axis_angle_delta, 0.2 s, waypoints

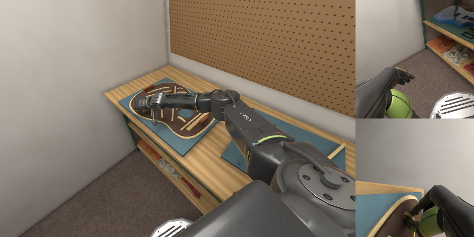R 713 -139 905, 61 -19 -77, 45 88 14, 0, tips 14 33 125, 16 53 126, 6 44 65, -10 42 57, -22 41 52. L 146 221 773, -8 -38 -92, -98 -13 14, 96, tips 15 12 123, 21 -106 124, 4 -106 125, -13 -107 122, -28 -104 102. Base. Head -29 46. Camera 91 -39 1433, 61 -33 -72, -48 -88 0

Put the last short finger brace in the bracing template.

right position: 0.0 0.0 -0.1; rotation: 0.01 0.65 -0.76 0.1; gripper: 0.9; thumb: 0.1 -0.7 0.0; index: -0.2 1.0 0.0; middle: 0.0 0.0 0.2; ring: 0.0 -0.1 0.1; little: 0.1 0.0 0.0
left position: 0.0 0.0 0.0; thumb: 0.0 0.0 0.0
base: 0.0 0.0 0.0
head: 0.1 0.0
